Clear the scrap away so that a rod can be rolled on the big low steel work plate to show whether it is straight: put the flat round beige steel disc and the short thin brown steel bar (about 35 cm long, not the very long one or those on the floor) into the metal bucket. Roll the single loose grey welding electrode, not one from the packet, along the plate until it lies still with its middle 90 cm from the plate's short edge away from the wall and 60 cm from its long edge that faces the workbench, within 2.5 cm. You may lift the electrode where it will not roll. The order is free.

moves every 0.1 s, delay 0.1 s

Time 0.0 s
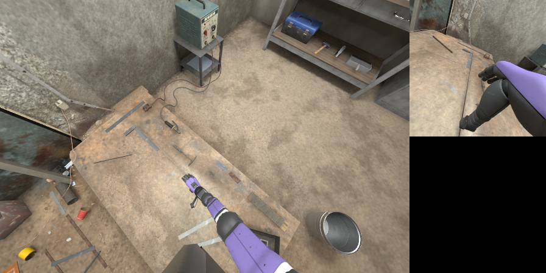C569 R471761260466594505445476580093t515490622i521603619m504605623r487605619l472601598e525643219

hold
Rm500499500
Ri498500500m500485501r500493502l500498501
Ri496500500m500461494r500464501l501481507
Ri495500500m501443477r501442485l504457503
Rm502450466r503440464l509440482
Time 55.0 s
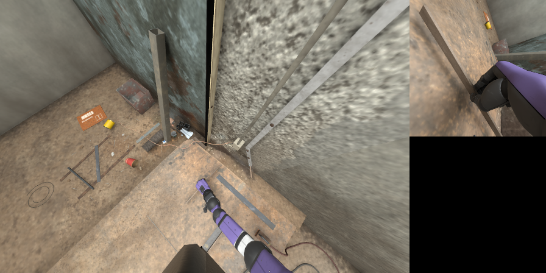C569 R503759261523592532419500558000t517540622i523556621m507553622r492529564l483531557e548644195

R517499509501510500500
hold
hold
hold
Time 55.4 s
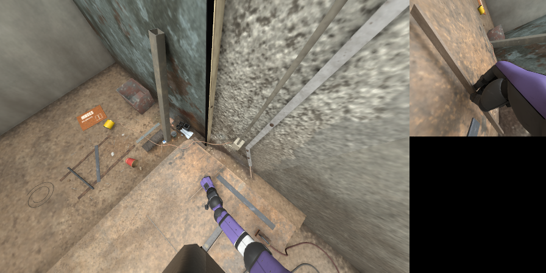C569 R509759264527592530427499568000t516540622i524555621m506554622r492529564l483531557e548644194

Rt501534479i497486495
B500505500
B500516500
B500528500
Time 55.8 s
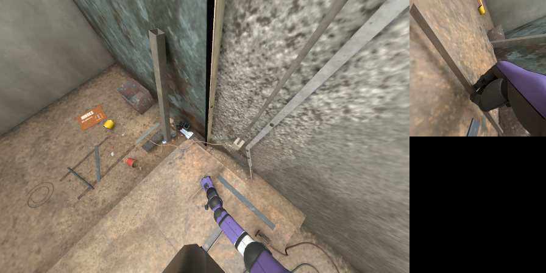C569 R509759265527591530426499568000t516540622i524555621m506554622r492529564l483531557e548644195

B501539501
B501548501
B500555501
B500561501
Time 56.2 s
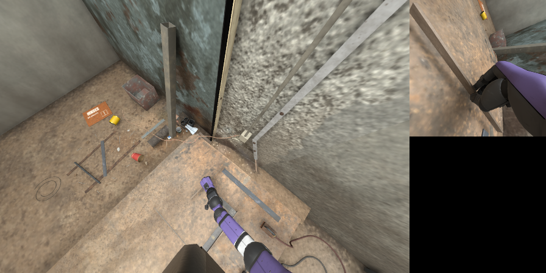C569 R509759264527591530426499568000t516540622i523555621m506554622r492529564l483531557e550644197

B501565501
Rt500534480 B501566500
B501564500
R501499501500500499500 B501561501
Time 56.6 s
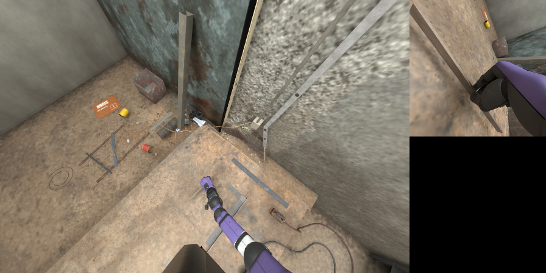C569 R508759264527592530426499568000t516540622i523555621m506554622r492529564l483531557e550644197

B501555501
R500499501 B501548501
B500539500
B500528500
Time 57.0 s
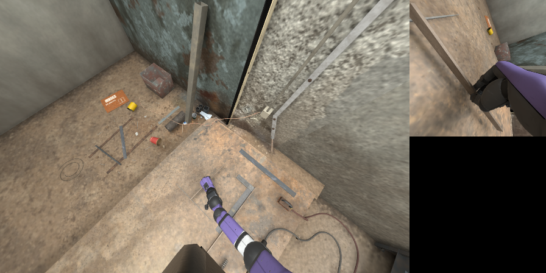C569 R508759264527591530426500568000t516540622i523555621m506554622r492529564l483531557e549644197

B501516500
hold
hold
hold
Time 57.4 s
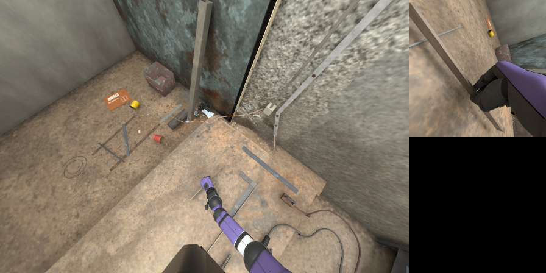C569 R508759264527591530426500568000t516540622i523555621m506554622r492529564l483531557e548645195

hold
hold
hold
hold
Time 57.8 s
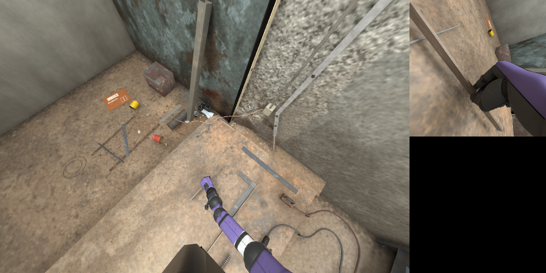C569 R509759264528591530426500568000t516540622i523555621m506554622r492529564l483531557e548644195

Rt499534479i497487495m499482489
hold
hold
R500503500
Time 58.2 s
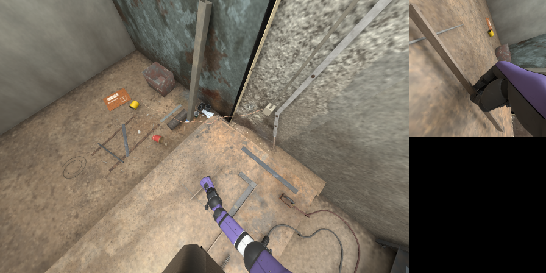C569 R509759264528591530426500568000t515540622i522555621m506554622r492529564l483531557e548644195

R500507500
R499508500
R499507501
R500506500
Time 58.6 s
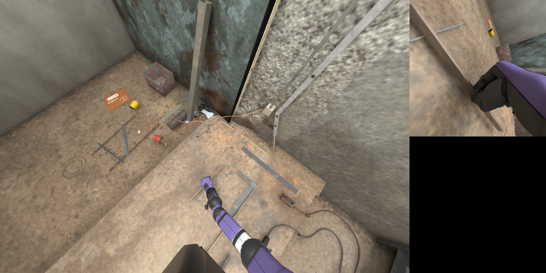C569 R509762264527591530426500568000t515540622i522555621m506554622r492529564l483531557e545645197

R501505500
R500502500
hold
hold
